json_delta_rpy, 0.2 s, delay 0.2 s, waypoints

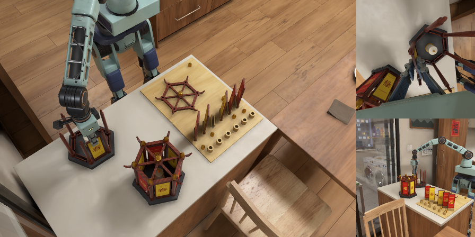R 469 -465 175, 0 0 -100, -100 5 0, 10. Base. Camera 1043 -599 1190, -37 37 -85, 66 75 4

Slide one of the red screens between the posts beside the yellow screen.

{"arm": {"position": {"x": 0.0, "y": 0.0, "z": 12.0}, "rotation": {"roll": 0.1, "pitch": 0.0, "yaw": 0.0}}, "base": {"forward": 0.0, "left": -0.2, "turn_left": 0.0}}
